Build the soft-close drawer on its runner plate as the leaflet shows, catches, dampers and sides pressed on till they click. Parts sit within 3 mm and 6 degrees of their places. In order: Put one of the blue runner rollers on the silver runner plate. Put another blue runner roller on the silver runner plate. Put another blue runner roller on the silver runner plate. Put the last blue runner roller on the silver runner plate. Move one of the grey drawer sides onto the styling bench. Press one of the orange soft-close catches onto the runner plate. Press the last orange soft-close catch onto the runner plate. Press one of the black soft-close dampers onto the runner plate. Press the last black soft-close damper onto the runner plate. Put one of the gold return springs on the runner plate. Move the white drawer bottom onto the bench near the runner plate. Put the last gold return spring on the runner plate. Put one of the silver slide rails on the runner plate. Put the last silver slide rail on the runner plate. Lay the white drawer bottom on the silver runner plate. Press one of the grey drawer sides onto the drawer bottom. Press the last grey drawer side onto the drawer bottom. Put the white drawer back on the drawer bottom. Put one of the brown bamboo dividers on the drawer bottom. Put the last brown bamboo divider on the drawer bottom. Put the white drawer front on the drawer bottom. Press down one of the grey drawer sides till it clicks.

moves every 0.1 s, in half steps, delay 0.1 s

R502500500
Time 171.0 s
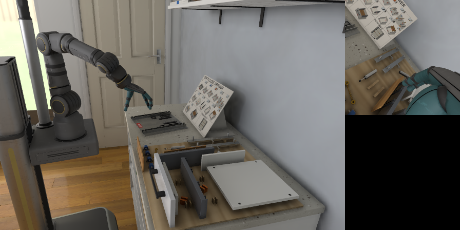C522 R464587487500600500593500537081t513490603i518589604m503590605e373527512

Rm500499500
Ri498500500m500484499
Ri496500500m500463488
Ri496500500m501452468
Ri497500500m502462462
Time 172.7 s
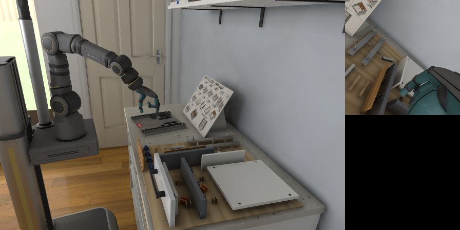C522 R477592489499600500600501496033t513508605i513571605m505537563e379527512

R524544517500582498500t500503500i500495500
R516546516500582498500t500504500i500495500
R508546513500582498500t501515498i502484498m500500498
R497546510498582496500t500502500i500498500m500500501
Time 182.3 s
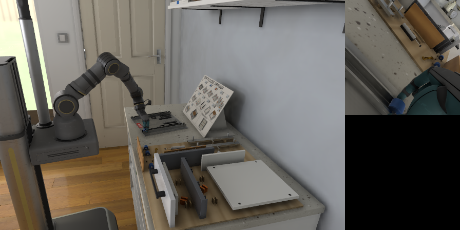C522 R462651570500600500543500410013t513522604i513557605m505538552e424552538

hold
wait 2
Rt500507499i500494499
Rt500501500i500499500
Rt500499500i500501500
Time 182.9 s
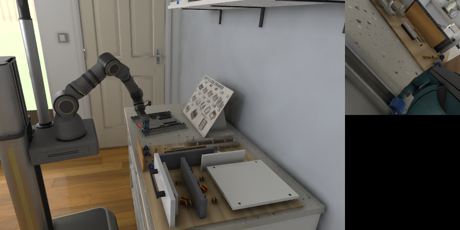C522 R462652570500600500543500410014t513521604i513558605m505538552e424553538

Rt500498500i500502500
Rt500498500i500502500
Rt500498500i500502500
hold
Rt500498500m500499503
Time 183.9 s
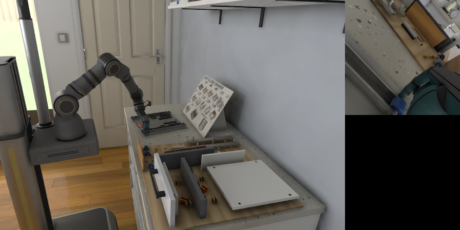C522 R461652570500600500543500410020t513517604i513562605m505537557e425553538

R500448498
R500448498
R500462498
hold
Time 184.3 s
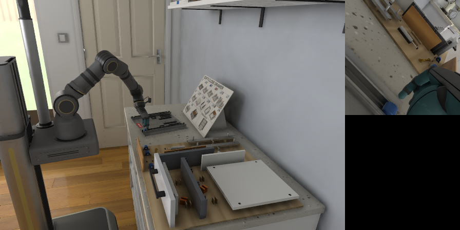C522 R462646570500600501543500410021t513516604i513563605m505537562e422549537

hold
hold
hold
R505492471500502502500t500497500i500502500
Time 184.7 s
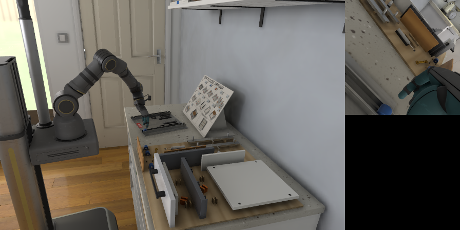C522 R461643570500600500543500410021t513516604i513563605m505537562e421548536

R509486441500506502500i500503500e492476463
R515484398500510500500t500497500e486464443
R517486365500516500500
R519492343498520500500
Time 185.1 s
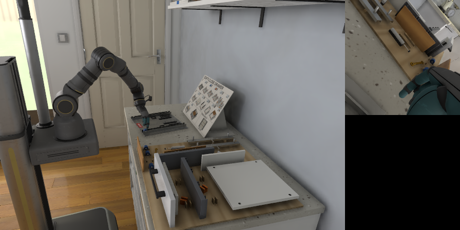C522 R463642560500600501540501408025t512514604i513565605m505537562e420545532

R520496333498522500500
R518498339498522502500
R516498351498518502500
R514498378500514500500
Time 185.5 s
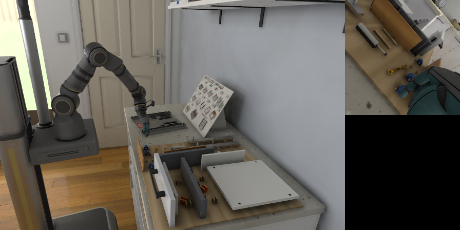C522 R466641536500600500530500405026t512513604i513566605m505537562e416539522

R511500402500510500500
R507500437
hold
hold
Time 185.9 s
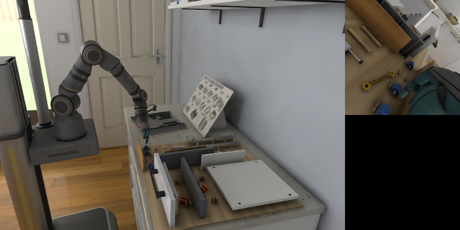C522 R467641521500600501525501403026t512513604i513566605m505537562e413537517

hold
hold
hold
R500516500498502500500
R500532500498504500500e526518497
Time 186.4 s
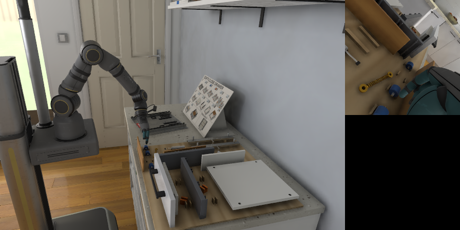C522 R467641520500600500524500403026t512513604i513566605m505537562e413537517

R500544500e534524500
R500548500500504498500e534524500
R500542500
R500534500
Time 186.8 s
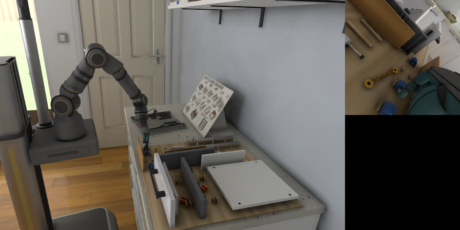C522 R467647520500600499522500403026t512513604i513566605m505537562e417540517

R500522498
hold
hold
R500502500
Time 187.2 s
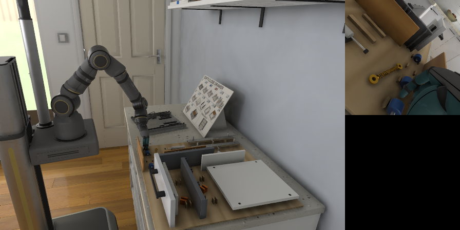C522 R467651520500600500522499402026t512513604i513566605m505537562e420542517

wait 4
Rt500506500i500495500
hold
hold
Rt500504500i500496500
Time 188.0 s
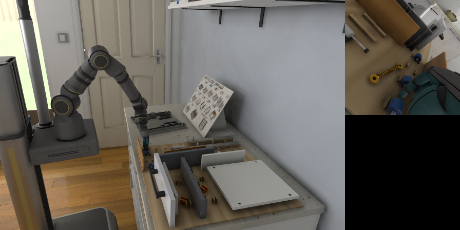C522 R467651520500600500522499402020t512517604i513562605m505537562e420542517

Rt500504500i500496500
Ri500496500
Rt500504500i500496500
Rt500502500i500497500
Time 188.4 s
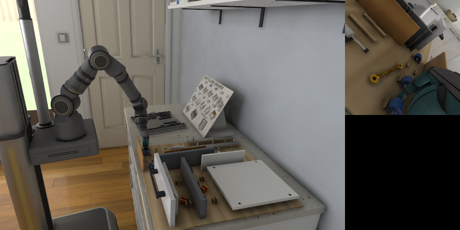C522 R467651520500600500522499402015t513521605i513559605m505537562e420542517

Rt501507498i501493498m500500498
Rt501511497i501489497m500500497
R500490500
R500476500t501512497i502488497m500500497
R500456500m500500497
R500442500
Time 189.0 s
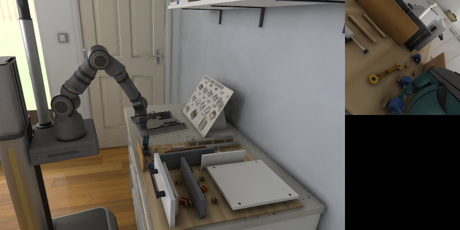C522 R467650520500600500522499402013t513522604i513557605m506537559e420541517

R512442503m500500497
R531460507
R554480514
R572492518i501489497m500500498
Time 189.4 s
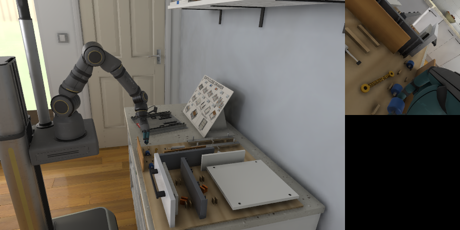C522 R468642521501600500522499402013t513522604i514557605m506537556e415538516

R568498517
R547498511
R523500506500500500500m500501498
hold
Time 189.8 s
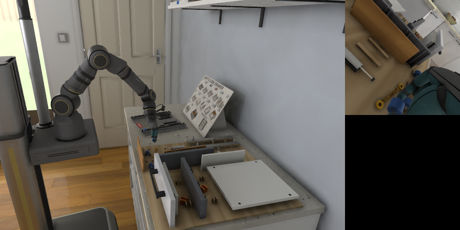C522 R478641523500600500522500402013t513522604i513557605m506537554e420542517

hold
hold
B500501500
B504507497
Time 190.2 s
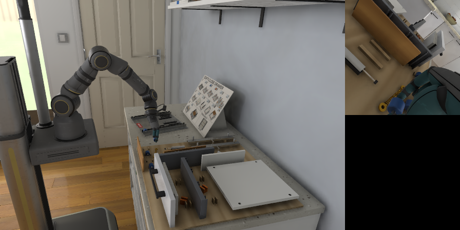C522 R479641524500600500522500402013t513522604i513557605m506538552e421542517

B511518491
B518531485
B524542481
B528549478
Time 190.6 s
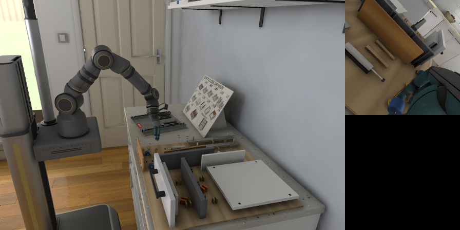C522 R481641530500600500519500402013t513522604i513557605m506538552e422542524

R502500502 B531552476
B530551476
B527546478
B522538482
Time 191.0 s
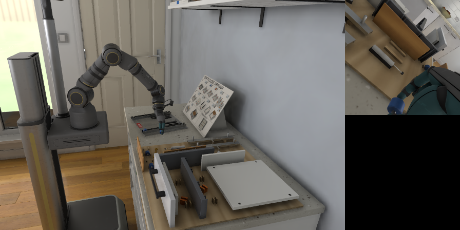C522 R487641547500600499512499401013t513522604i513557605m506538552e427542544

B515527488
B507513494
hold
hold
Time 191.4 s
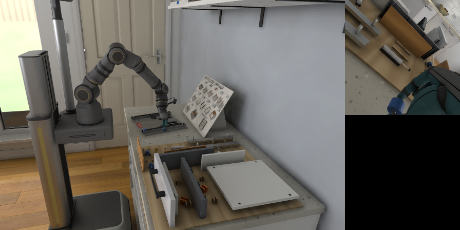C522 R489641554500600499509499400013t513522604i513557605m506538552e431543555

hold
hold
hold
hold
R517502524500496500500
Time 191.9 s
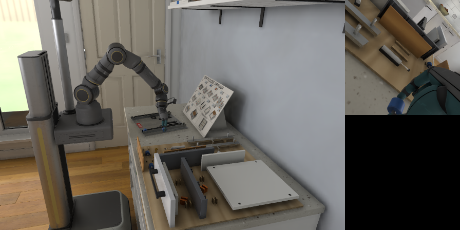C522 R489641553500600500509500400013t513522604i513557605m506538552e431542555

R534504555500490500500
R558508590500482500500
R573512617500472500500
R583514634500466500500
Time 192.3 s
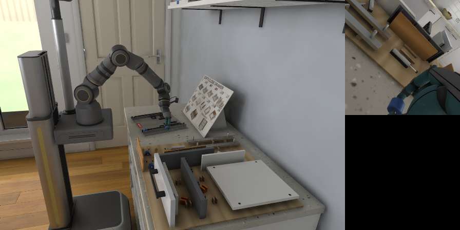C522 R495642562500600499515499401013t513522604i513557605m506538552e434545557

R588516641500462498500
R584514638502464498500
R577512626502468498500
R564510604502476498500
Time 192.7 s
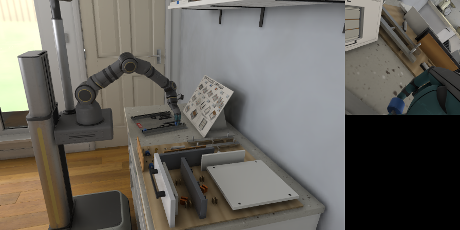C522 R508644583500600499533499406013t513522604i513557605m506538552e441556566

R552508583500482498500
R534504553
R517502528
hold
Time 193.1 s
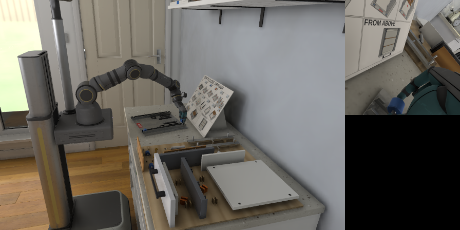C522 R515645595500600499542499409013t513522604i513557605m506538552e445566574

hold
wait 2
R502502498
R502506498502500500500e505506493
R502510498
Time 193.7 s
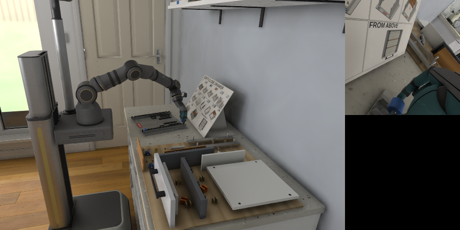C522 R516646596501600499542499409013t513522604i513557605m506538552e445567575

R502512500
R502514498
R500514500t502512497
R500512500
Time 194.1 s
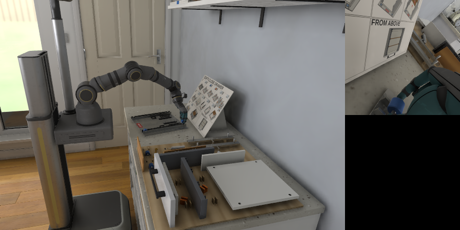C522 R516647596501600500542499409013t513522604i513557605m506538552e446568575

R500512500
R500512498
R500514498
R500514498
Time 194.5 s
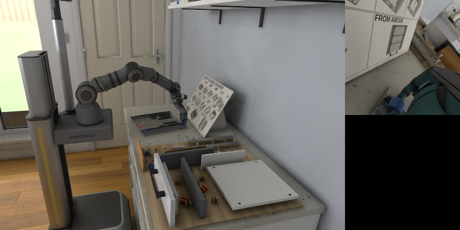C522 R516649596501600500542499409013t514522604i513557605m506538552e446569575

R500514498
R502512498
hold
hold
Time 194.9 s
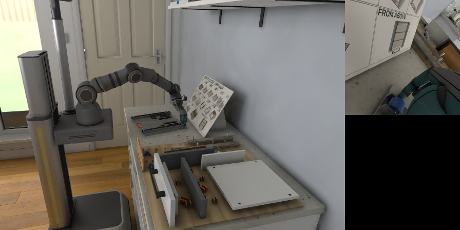C522 R516652596501600500542500409013t514522604i513557605m506538552e447570575

hold
Rt501508498i501493498
R500502500500500502500t500502500i500498500
Rt500499500i500501500
Rt500499500i500502500
Rt500498500i500502500
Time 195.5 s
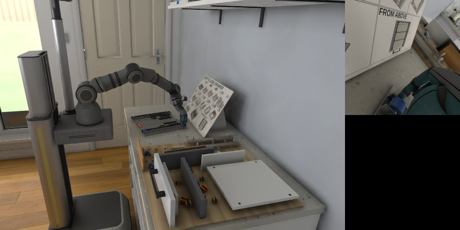C522 R516652596500600500542500409015t513520604i513559605m506538552e447571575

Rt500497500i500502500
Ri500502500
Rt500496500
R500498498t500496500i501500500
R500486498t500495500i500499500
